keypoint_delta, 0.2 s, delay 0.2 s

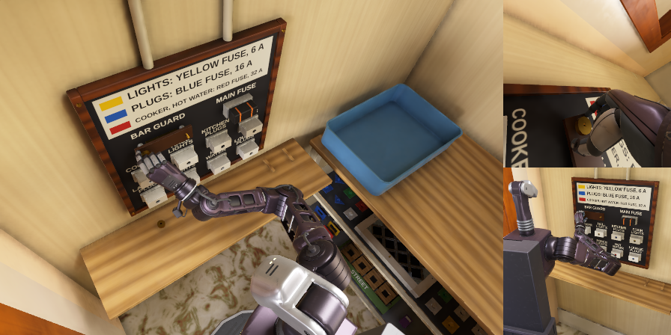R -211 711 491, -57 0 82, -52 -78 -35, 27, tips 13 12 104, 13 67 105, 5 36 62, -8 34 55, -18 33 50. Base. Camera 1906, 7 83 55, 100 -8 0

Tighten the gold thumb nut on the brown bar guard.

R500500501511492507488509492t500500500i500501500m500500500r500500500l501500499 B500500500
